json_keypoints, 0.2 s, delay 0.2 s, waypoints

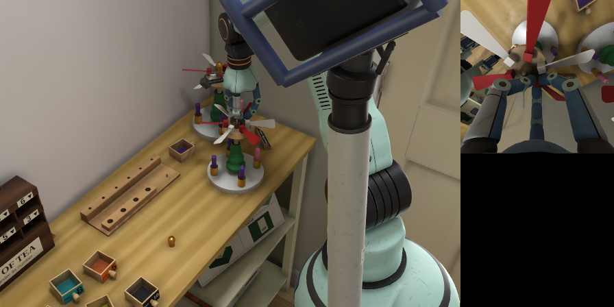R 395 -237 971, -8 2 -100, 32 -95 -4, 7, tips 0 -11 145, 10 5 145, -12 5 146. Base. Camera -197 725 1815, 41 -63 -65, -83 -55 1
{"arm": {"points": [404.6, -238.9, 1090.2, 390.3, -224.1, 971.2, 399.1, -249.9, 970.1], "thumb": [0.0, -10.7, 144.9], "index": [10.1, 5.1, 144.8], "middle": [-11.7, 5.4, 145.9]}, "base": [0.0, 0.0, 0.000]}

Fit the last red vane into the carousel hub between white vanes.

{"arm": {"points": [405.4, -241.0, 1091.3, 389.9, -223.1, 972.6, 400.0, -254.2, 971.1], "thumb": [0.0, -13.3, 144.7], "index": [12.1, 6.3, 144.9], "middle": [-13.8, 6.6, 146.1]}, "base": [0.0, -0.1, 0.000]}
